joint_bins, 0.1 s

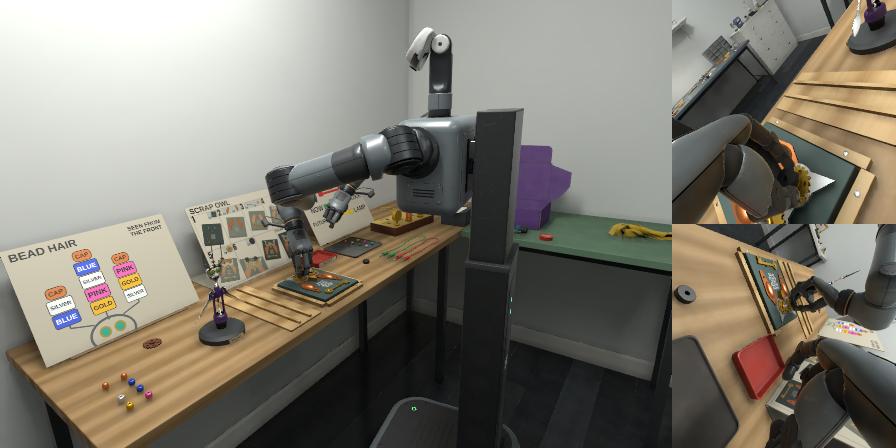R joints 65 85 -88 121 103 -22 -70, 520 -205 918, 44 1 -90, -8 100 -3, 29, tips 17 15 108, 27 77 109, 6 44 74, -13 40 67. L joints 67 37 -84 92 95 -103 -146, 464 124 856, 0 -1 -100, 82 -57 0, 18, tips 16 -30 123, 25 -64 125, 6 -64 125, -14 -43 56. Torso joints 710. Base. Camera -271 1169 1378, 47 -84 -28, -88 -48 -4

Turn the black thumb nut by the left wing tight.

128 128 128 128 129 128 127 76 128 128 128 128 128 128 128 128 128 128 128 128 128 127 127 129 126 127 126 43 128 131 129 128 126 129 128 126 129 128 128 128 128 128 128 128
